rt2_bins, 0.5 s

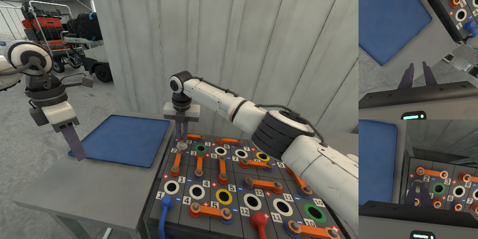R 631 -87 55, 10 -3 -99, -31 -95 0, 14. L 497 242 151, 0 0 -100, -77 -64 0, 30. Base. Camera 155 -11 463, 83 -11 -54, -13 -99 0

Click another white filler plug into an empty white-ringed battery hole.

0 127 129 143 128 128 128 227 128 128 128 128 128 128 196 128 128 128
